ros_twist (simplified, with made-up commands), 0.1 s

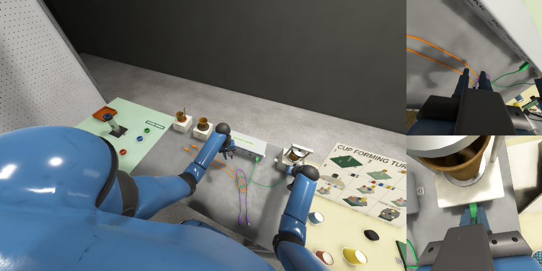R 622 -295 40, 46 -1 -89, -1 -100 0, 15. L 549 66 84, -2 -29 -96, 41 -88 26, 26. Base. Camera 95 31 815, 57 26 -78, 41 -91 0

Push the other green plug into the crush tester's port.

right_twist: {linear: {x: -0.017, y: 0.000, z: 0.000}, angular: {x: 0.00, y: 0.00, z: 0.00}}
right_gripper: {position: 0.000}
left_twist: {linear: {x: 0.000, y: 0.000, z: 0.000}, angular: {x: 0.00, y: 0.00, z: 0.00}}
left_gripper: {position: 0.026}
cmd_vel: {linear: {x: 0.005, y: -0.001}, angular: {z: 0.00}}
